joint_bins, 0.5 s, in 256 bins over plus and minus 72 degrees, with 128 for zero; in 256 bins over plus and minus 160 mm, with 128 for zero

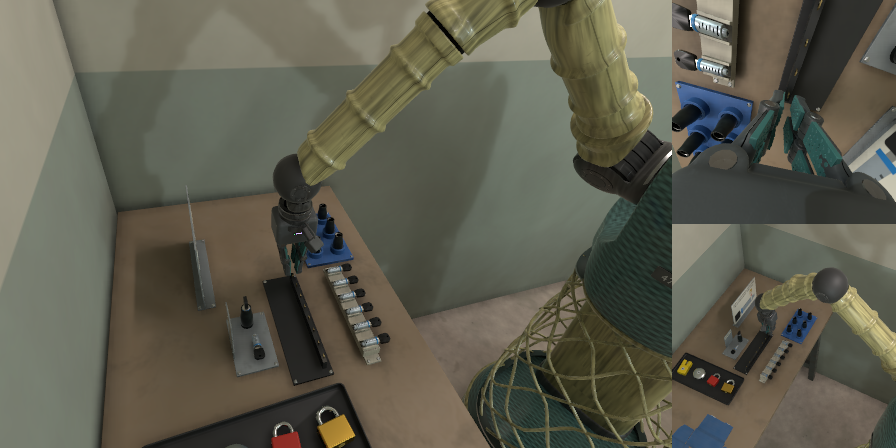R joints 137 8 -23 100 3 -37 82, 708 -513 59, -4 -13 -99, 96 -28 0, 12. Torso joints 543. Base. Camera 1059 39 676, -51 -60 -61, -80 59 9

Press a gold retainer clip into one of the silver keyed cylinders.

127 128 128 128 128 129 128 26 128 128 128 128
